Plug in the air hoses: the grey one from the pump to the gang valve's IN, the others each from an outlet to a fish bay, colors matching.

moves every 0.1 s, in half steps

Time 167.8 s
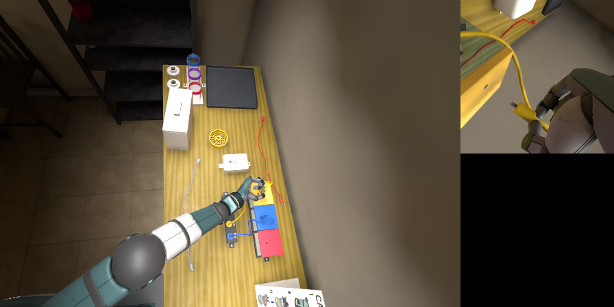C565 R570710302598519496503502600000t518537605i520552607m506545563e474624244

R501526498504500493500
R498514499
hold
R500500500
hold
R500502500
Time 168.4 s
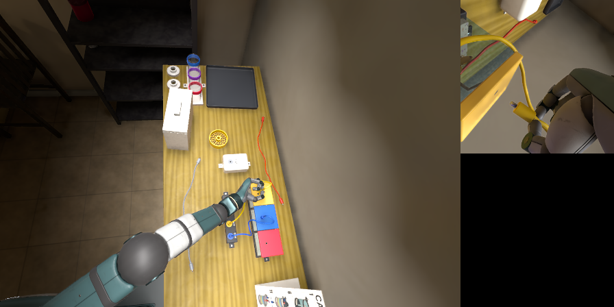C565 R570713302598517496504500600000t518537605i520552607m506545563e475628245

R498508499501500498500
R498516499503500495500
R500522500503500495500
R500520500504500498500
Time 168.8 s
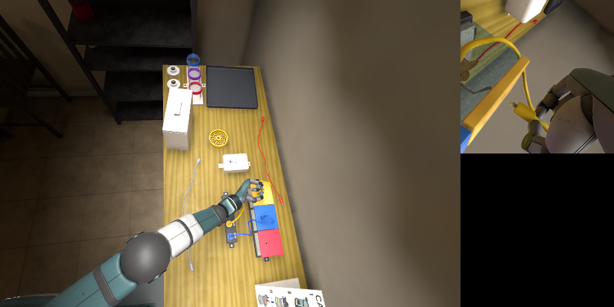C565 R570715302599515497504499600000t518537605i520552607m506545563e476632245

R498516499504500498500
R498510499501500498500
R500510500
R500512500
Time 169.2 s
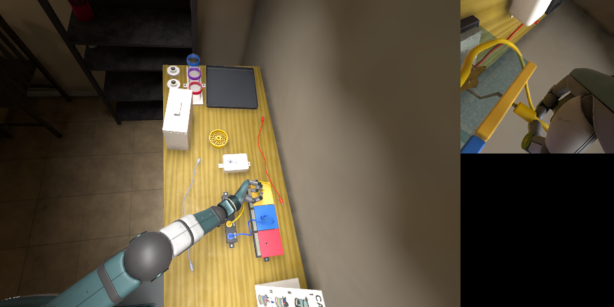C565 R570718302599514497504498600000t518537605i520552607m506545563e477635246

R500510500
R500510500
hold
hold
